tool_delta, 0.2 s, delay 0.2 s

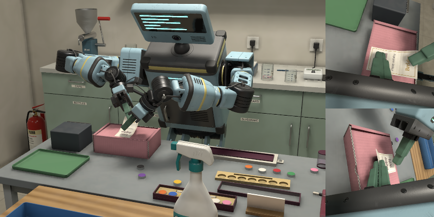R -131 523 1519, 32 59 -74, -21 -72 -66, 0. L -144 530 1443, -66 73 21, 30 -1 95, 0. Base. Camera 1514, 0 31 95, 100 1 0

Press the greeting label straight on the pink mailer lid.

R496484509500500500512 L489499524500500500501 B500500500
